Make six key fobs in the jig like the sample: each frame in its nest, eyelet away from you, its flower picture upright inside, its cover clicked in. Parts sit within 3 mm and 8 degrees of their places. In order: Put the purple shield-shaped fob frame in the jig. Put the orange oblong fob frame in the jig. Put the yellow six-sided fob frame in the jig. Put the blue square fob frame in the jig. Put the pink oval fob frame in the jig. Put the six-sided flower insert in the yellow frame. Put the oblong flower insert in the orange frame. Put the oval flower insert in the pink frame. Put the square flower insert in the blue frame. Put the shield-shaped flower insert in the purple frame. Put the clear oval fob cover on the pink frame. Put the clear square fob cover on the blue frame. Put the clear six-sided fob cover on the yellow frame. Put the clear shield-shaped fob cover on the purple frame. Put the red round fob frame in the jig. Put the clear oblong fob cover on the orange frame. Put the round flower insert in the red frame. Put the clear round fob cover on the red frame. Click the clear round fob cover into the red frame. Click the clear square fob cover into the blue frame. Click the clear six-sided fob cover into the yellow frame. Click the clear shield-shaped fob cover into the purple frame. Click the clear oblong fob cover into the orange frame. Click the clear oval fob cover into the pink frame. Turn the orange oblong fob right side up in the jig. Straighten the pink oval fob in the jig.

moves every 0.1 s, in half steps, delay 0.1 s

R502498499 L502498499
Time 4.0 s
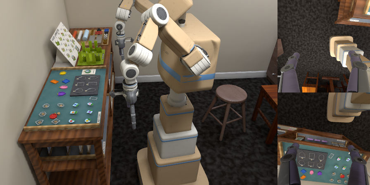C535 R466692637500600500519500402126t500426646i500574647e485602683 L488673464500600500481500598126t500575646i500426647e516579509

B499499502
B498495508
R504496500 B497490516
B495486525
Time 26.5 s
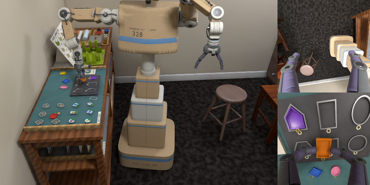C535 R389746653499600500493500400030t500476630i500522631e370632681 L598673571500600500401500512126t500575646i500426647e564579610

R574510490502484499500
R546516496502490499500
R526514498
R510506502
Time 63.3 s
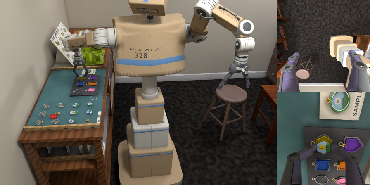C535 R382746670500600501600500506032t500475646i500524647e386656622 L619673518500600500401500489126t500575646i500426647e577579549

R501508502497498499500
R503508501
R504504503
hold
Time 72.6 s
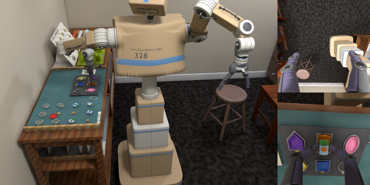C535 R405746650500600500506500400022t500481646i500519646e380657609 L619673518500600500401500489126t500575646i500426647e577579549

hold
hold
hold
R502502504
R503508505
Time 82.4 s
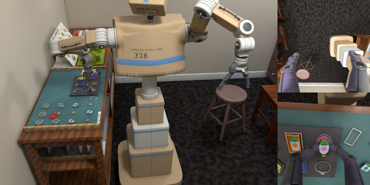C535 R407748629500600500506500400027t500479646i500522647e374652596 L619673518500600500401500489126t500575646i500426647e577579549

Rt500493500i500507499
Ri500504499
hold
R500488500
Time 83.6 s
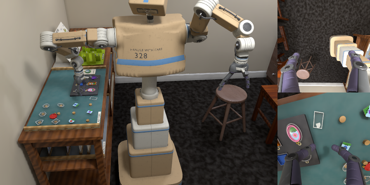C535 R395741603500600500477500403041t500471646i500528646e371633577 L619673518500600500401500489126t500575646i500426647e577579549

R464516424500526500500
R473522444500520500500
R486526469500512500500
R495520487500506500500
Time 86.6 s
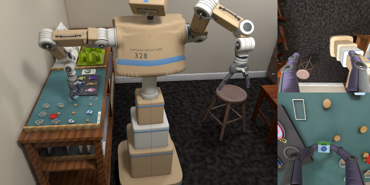C535 R386745601500600500470500405030t500477646i500524646e371628573 L619673518500600500401500489126t500575646i500426647e577579549

R491486632498470501500
R493490631498470501500
R494494621499472503500
R496500607501476502500
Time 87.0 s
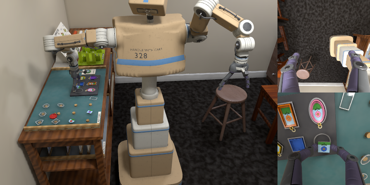C535 R384742629501600500492500400030t500477646i500524647e371641585 L619673518500600500401500489126t500575646i500426647e577579549

R496506590501480502500
R496510568501486502500e519540553
R498518547499490503500e517532536
R501518522
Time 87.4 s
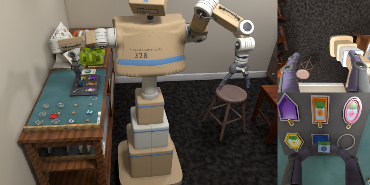C535 R383744646500600500505500400030t500477646i500524647e375650600 L619673518500600500401500489126t500575646i500426647e577579549

R501508511
hold
hold
R503502501502500499500
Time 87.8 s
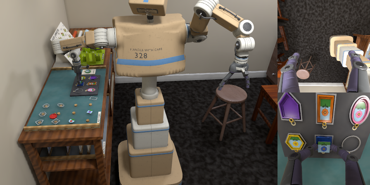C535 R383746648500600500506500400030t500477646i500524647e376652603 L619673518500600500401500489126t500575646i500426647e577579549

R504506503
R504506503
hold
R501500502
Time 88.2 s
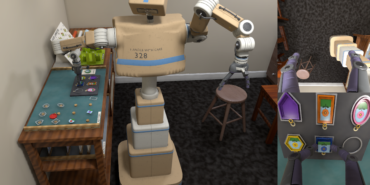C535 R383748649500600500506500400030t500477646i500524647e376653603 L619673518500600500401500489126t500575646i500426647e577579549

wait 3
Ri500499500
Rt500499500i500499500
Rt500498500i500502500
Rt500495500i500505500
hold
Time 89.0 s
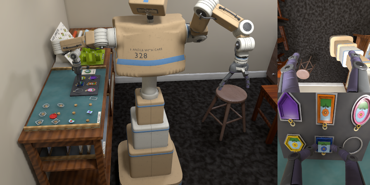C535 R383748649500600500506500400031t500476646i500524647e376653603 L619673518500600500401500489126t500575646i500426647e577579549

Rt500496500i500503500
hold
hold
R504490498
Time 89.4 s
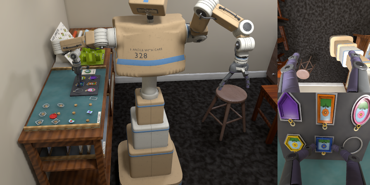C535 R383748649500600500506500400040t500471646i500528647e376653603 L619673518500600500401500489126t500575646i500426647e577579549

R505476493500496500500
R514468475500488500500
R524470447500476500500
R532476420498466501500
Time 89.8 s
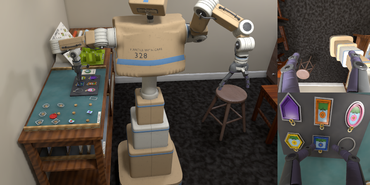C535 R385743645500600501513501401041t500471646i500528647e375650600 L619673518500600500401500489126t500575646i500426647e577579549

R539484400497456499500
R545490385499450498500
R548494382499448498500
R550498381499448498500
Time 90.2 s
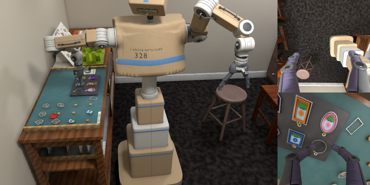C535 R393741622499600500544501410041t500471646i500528647e371642586 L619673518500600500401500489126t500575646i500426647e577579549

R549500383499448498500
R547502384499450498500
R549504383499450498500
R546506387499450498500
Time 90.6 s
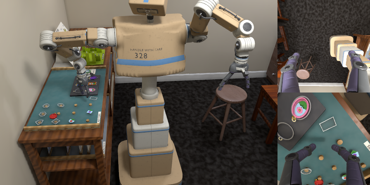C535 R403742596500600500574500433041t500471646i500528647e371632576 L619673518500600500401500489126t500575646i500426647e577579549

R538508393502452499500
R532510406502458499500
R530512425500466500500
R525516448500474500500
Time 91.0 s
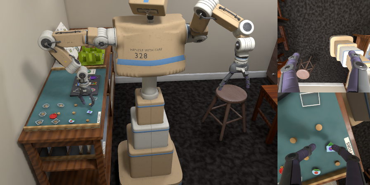C535 R411744574500600500592500461041t500471646i500528647e371629572 L619673518500600500401500489126t500575646i500426647e576579549

R516522471501484502500
R509518486501492502500
R504508498
hold
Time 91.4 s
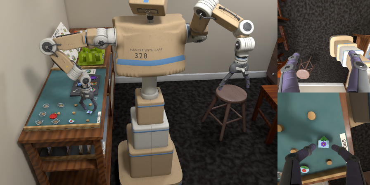C535 R414748567500600500596500471041t500471646i500528647e372638573 L619673518500600500401500489126t500575646i500426647e576579549

hold
R502498504
R502506504
R503518505
R501522506502500499500
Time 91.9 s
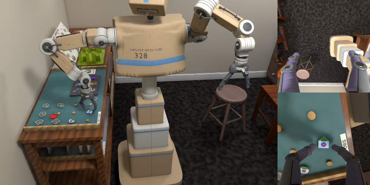C535 R414749568500600500596500470041t500471646i500528647e372639573 L619673518500600500401500489126t500575646i500426647e577579549

R500516504
R501506502
hold
hold
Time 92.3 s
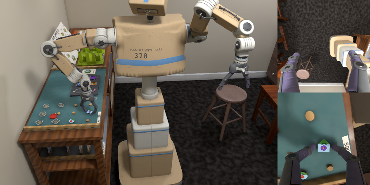C535 R414753568500600501596500470041t500471646i500528647e372643574 L619673518500600500401500489126t500575646i500426647e576579549

Rt500505500i500495500
hold
Rt500505500i500495500
Rt500505500i500495500
Rt500505500i500495500
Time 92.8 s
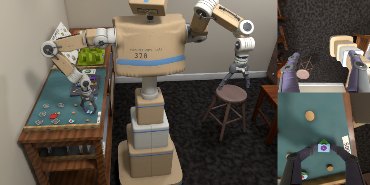C535 R414753568500600501596500470032t500476646i500524647e372643574 L619673518500600500401500489126t500575646i500426647e577579549

Rt500501500i500498500
R502494504i500498499
R501482511500502500500t500500499
R500472521500506500500
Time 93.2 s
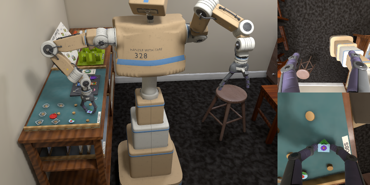C535 R414752568500600501595500470030t500477647i500523647e372642574 L619673518500600500401500489126t500575646i500426647e576579549

R498468547499516498500
R496470577499526498500i500499500
R495476600498534501500
R491482616498538501500
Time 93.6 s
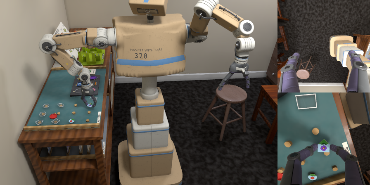C535 R413746580501600501590499457030t500477646i500523647e371635573 L619673518500600500401500489126t500575646i500426647e576579549

R486486623498542501500
R483486629498544501500
R484488631499544503500
R486492627499544503500
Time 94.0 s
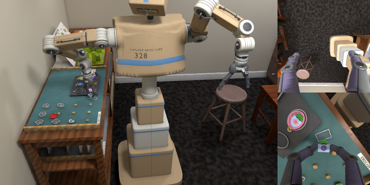C535 R410743607501600501573500432030t500477646i500523647e371641582 L619673518500600500401500489126t500575646i500426647e577579549

R489494628498544501500
R489494628498544501500
R489496633498544501500
R489498633499544503500
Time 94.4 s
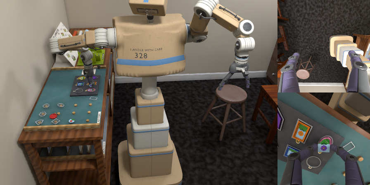C535 R407742634501600500547500412030t500477646i500523647e374649597 L619673518500600500401500489126t500575646i500426647e577579549

R490500626501542502500
R491502618501540502500e541520578
R492506600501534502500
R494508582501528502500
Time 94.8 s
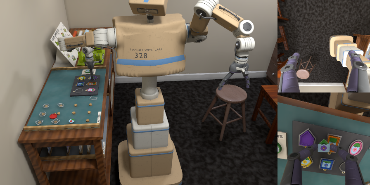C535 R405743660501600499519499402030t500477646i500523647e382654616 L619673518500600500401500489126t500575646i500426647e577579549

R493514556501518502500
R496518536503512501500
R498512517i500498499
R500504504501502502500
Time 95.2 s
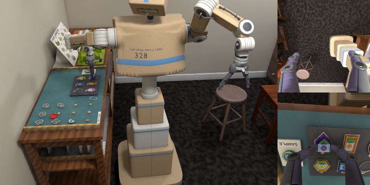C535 R404746671501600499506499400030t500477646i500523647e389655626 L619673519500600500401500489126t500575646i500426647e577579549

hold
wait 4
R500498500
hold
hold
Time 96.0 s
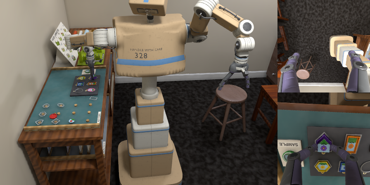C535 R404747671501600500506499400030t500477646i500523646e389656626 L619673518500600500401500489126t500575646i500426647e577579549

R500502500
R500506500501498502500
hold
R503502501
Ri500499500
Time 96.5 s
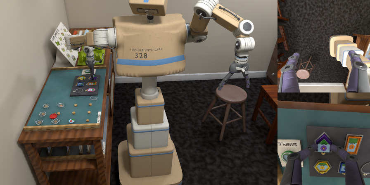C535 R404748671500600500507500400030t500477646i500523646e389656626 L619673518500600500401500489126t500575646i500426647e577579549

hold
hold
Ri500499500
Rt500499500i500499500
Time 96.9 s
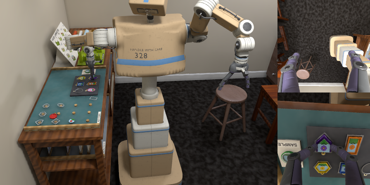C535 R404748671500600500507500400030t500477646i500523647e390656626 L619673518500600500401500489126t500575646i500426647e577579549

Rt500498500i500502500
Rt500496500i500503500
Rt500497500
hold
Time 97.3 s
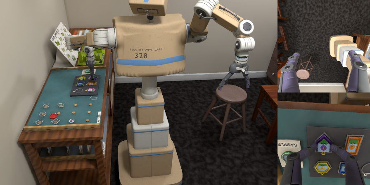C535 R404748671500600500507500400033t500475646i500524647e390656626 L619673518500600500401500489126t500575646i500426647e577579549

hold
Ri500501500
R500490500
R500480500
R502472499
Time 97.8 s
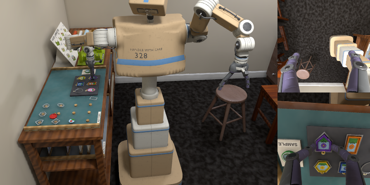C535 R404747671500600500506500400037t500473646i500527647e389656626 L619673518500600500401500489126t500575646i500426647e577579549

R503470501
R501476502
R501488502
hold
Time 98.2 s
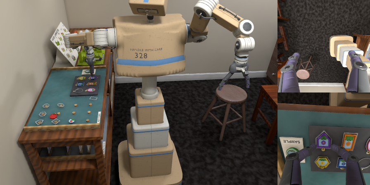C535 R404742671500600500506500400038t500473646i500527647e388653626 L619673518500600500401500489126t500575646i500426647e577579549

hold
R502496499 L503496501
R503486501e498482501 L503488501e500488500
R501472502e499464503 L501472502e500472500
R501460502e498456501 L501460502e500460500
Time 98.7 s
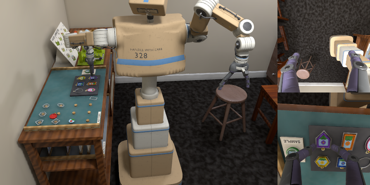C535 R404741671500600500507500400038t500473646i500527647e388652626 L619672518500600500401500489126t500575646i500426647e577578549

R500456500e500456500 L503456501e500458500
R502462499e500464500 L503464501e501464497
R502476499e500478500 L502478499e500478500
hold
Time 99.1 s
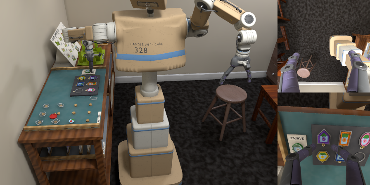C535 R404733671500600500507500400038t500473646i500527647e388643626 L619664519500600500401500489126t500575646i500426647e577570549

hold
hold
hold
R494498485500502500500t500498500i500502500
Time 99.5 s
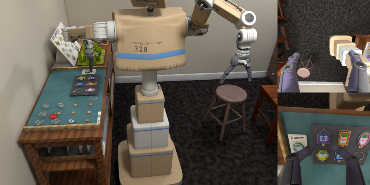C535 R404732671500600500507500400038t500473646i500527647e388642626 L619663518500600500401500489126t500575646i500426647e577569549

R484498466500506500500
R473500442500512500500
R463504422500514500500
R453508403499518498500e455496406
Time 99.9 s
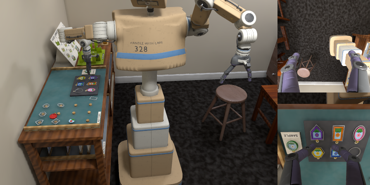C535 R399732662500600500501500400041t500471646i500529647e383641620 L619663518500600500401500489126t500575646i500426647e577569549

R447510388499520498500e455490390
R440512380500522500500e460474387
R440512380500522500500
R443512381499522498500
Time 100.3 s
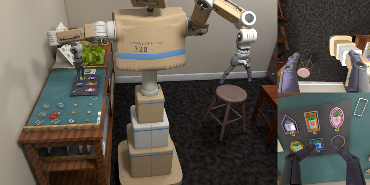C535 R387735638500600500486500401041t500471646i500529647e374638598 L619663518500600500401500489126t500575646i500426647e577569549

R444512382499522498500
R442514383500522500500
R442516383500522500500
R445518389500520500500
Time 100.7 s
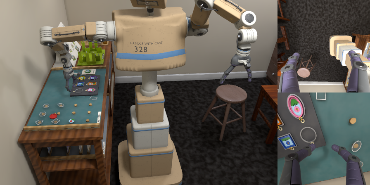C535 R375739612500600500470500405041t500471646i500529647e371627580 L619663518500600500401500489126t500575646i500426647e577569549

R448518394500520500500
R456518413500518500500
R464520428500514500500
R477522453500508500500
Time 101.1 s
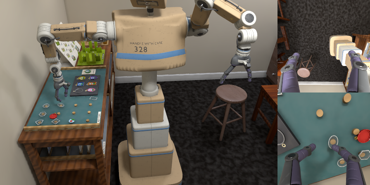C535 R364743591500600500457500410041t500471646i500529647e371621573 L619663518500600500401500489126t500575646i500426647e577569549

R489522474500504500500
R497514490
hold
hold
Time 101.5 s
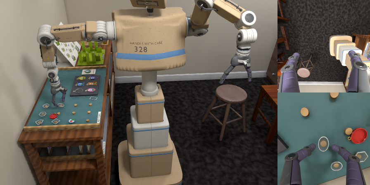C535 R362748585501600500454500411041t500471646i500529647e371623574 L619663518500600500401500489126t500575646i500426647e577569549

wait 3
R502498504
R503498505
hold
R502496504
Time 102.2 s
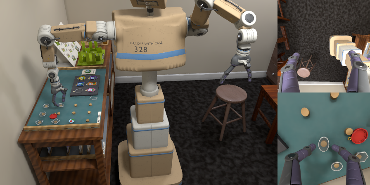C535 R362748586501600500454500411041t500471646i500529647e371623574 L619663518500600500401500489126t500575646i500426647e577569549

R501496502
hold
R500504500
R500516500499502503500
R503520501
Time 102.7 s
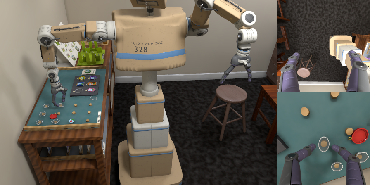C535 R362749586501600500454500411041t500471646i500529647e371624574 L619663518500600500401500489126t500575646i500426647e577569549

R501514502
R501506502
hold
hold
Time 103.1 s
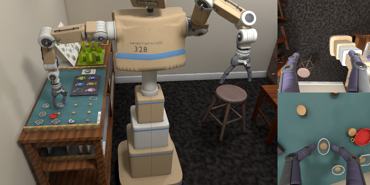C535 R362752586500600500454500411041t500471646i500529647e371627576 L619663518500600500401500489126t500575646i500426647e577569549

hold
Rt500505500i500495500
hold
Rt500505500i500495500
Rt500505500i500495500
Rt500505500i500495500
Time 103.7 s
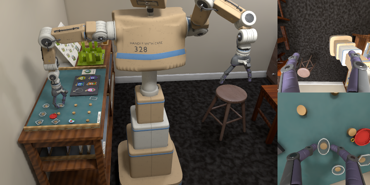C535 R362752586500600500454500411033t500475646i500525647e371627576 L619663518500600500401500489126t500575646i500426647e577569549

Rt500502500i500498500
Rt500501499i500497499
hold
R505488504
R509474509500498500500
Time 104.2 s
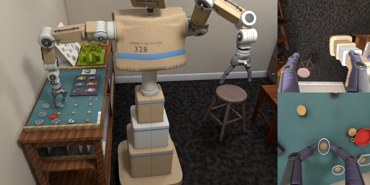C535 R362752586500600500454500411030t500477646i500523647e371627576 L619663518500600500401500489126t500575646i500426647e577569549

R523464522500492500500
R545464542500484500500
R566468564500478500500
R584476582500472500500
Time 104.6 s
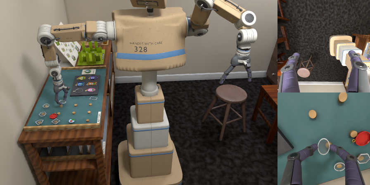C535 R366746590499600500459500409030t500477646i500523647e371622574 L619663518500600500401500489126t500575646i500426647e577569549

R594482591499468498500
R595488592499466498500
R596494594500466500500
R591498590500468500500
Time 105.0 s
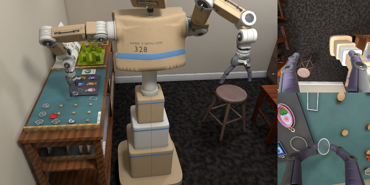C535 R385742608500600500480500402030t500477646i500523647e371627579 L619663518500600500401500489126t500575646i500426647e577569549

R581502579500472500500
R569506565500476500500
R550512548500482500500
R532518530500488500500
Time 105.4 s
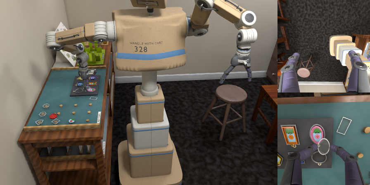C535 R402743625500600500501500400030t500477646i500523647e373640593 L619663518500600500401500489126t500575646i500426647e577569549

R518518517
hold
R504500503
hold
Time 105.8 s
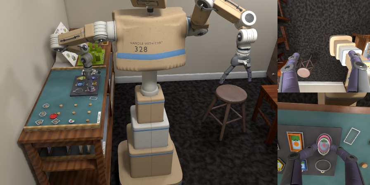C535 R407746629500600500507500400030t500477646i500523647e376644598 L619663518500600500401500489126t500575646i500426647e577569549

hold
R501502502498498501500
R500508500
R502508499
R501504502
